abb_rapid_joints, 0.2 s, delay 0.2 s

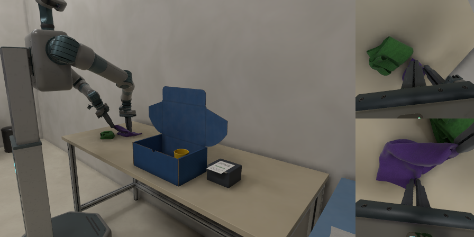R joints 69 -19 -118 46 86 -64 -133, 582 176 13, 3 -6 -100, -41 91 -6, 8. L joints 52 46 -103 130 15 -81 53, 453 195 74, 47 -1 -88, 62 71 32, 2. Torso joints 876. Base. Camera -223 -1454 528, 60 76 -23, 78 -62 0
T_ROB_R: MoveAbsJ [68.9,-18.5,-117.7,45.5,86.1,-63.9,-133.5], vmax, fine, tool0;
T_ROB_R: g_MoveTo 8.2;
T_ROB_L: MoveAbsJ [52.5,45.6,-103.2,130.5,14.7,-81.5,52.8], vmax, fine, tool0;
T_ROB_L: g_MoveTo 2.0;
Set_torso [876.1];
Set_base [0.0,0.0,0.0];

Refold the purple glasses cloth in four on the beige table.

T_ROB_R: MoveAbsJ [68.8,-18.3,-117.7,45.5,86.1,-63.9,-133.8], vmax, fine, tool0;
T_ROB_R: g_MoveTo 0.0;
T_ROB_L: g_MoveTo 3.9;
Set_base [0.0,0.1,0.0];
